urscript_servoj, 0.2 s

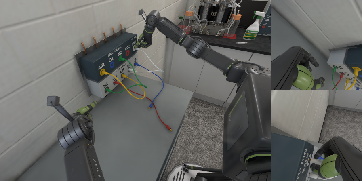R joints 90 39 -51 54 51 -98 119, 668 -401 290, 57 41 -71, -10 -82 -56, 3, tips 15 37 124, 16 64 127, 7 45 63, -10 43 56, -22 42 51. L joints 112 52 -110 89 -61 34 -87, 612 146 283, 15 -95 -27, -75 -29 60, 17, tips 15 -24 124, 15 -69 125, 7 -43 74, -10 -40 66, -21 -39 59. Torso joints 418. Base. Camera 266 400 694, 35 -66 -66, -90 -44 -4
servoj([1.5698, 0.6815, -0.8844, 0.9498, 0.8982, -1.7169, 2.0776]) # right
rq_move(248) # right
set_thumb([0.015, 0.037, 0.124]) # right
set_index([0.016, 0.064, 0.127]) # right
set_middle([0.007, 0.045, 0.063]) # right
set_ring([-0.010, 0.043, 0.056]) # right
set_little([-0.022, 0.042, 0.051]) # right
servoj([1.9470, 0.8989, -1.9230, 1.5570, -1.0640, 0.5879, -1.5116]) # left
rq_move(211) # left
set_thumb([0.015, -0.024, 0.124]) # left
set_index([0.015, -0.069, 0.125]) # left
set_middle([0.007, -0.043, 0.074]) # left
set_ring([-0.010, -0.040, 0.066]) # left
set_little([-0.021, -0.039, 0.059]) # left
set_torso([0.418])
set_base([0.000, 0.000, 0.0000])

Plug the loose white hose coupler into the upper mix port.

servoj([1.5675, 0.6856, -0.8842, 0.9617, 0.8978, -1.7198, 2.0838]) # right
rq_move(223) # right
set_thumb([0.015, 0.028, 0.124]) # right
set_index([0.016, 0.070, 0.126]) # right
set_middle([0.007, 0.045, 0.065]) # right
set_ring([-0.010, 0.042, 0.058]) # right
set_little([-0.021, 0.041, 0.052]) # right
servoj([1.9512, 0.9025, -1.9251, 1.5634, -1.0670, 0.5866, -1.5075]) # left
set_ring([-0.010, -0.041, 0.065]) # left
